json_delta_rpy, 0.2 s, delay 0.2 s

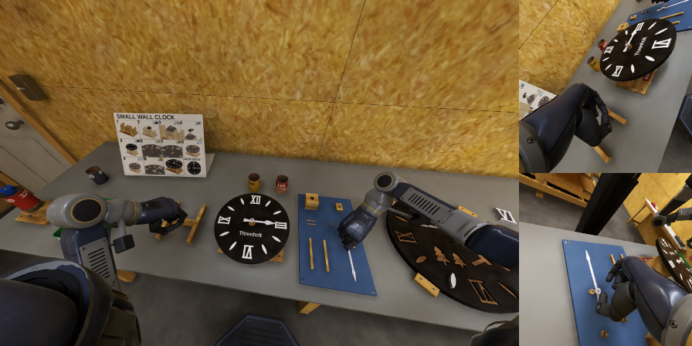R 415 -263 36, -2 1 -100, -75 66 2, 12, tips 18 28 107, 17 67 108, 6 44 74, -10 40 66, -22 39 59. L 331 302 144, 0 0 -100, -82 57 0, 0, tips 17 -40 106, 19 -51 108, 7 -44 68, -10 -41 60, -22 -40 55. Base. Camera 114 12 633, 70 10 -70, 15 -99 0

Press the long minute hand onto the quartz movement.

{"left": {"grip": 0.01}}
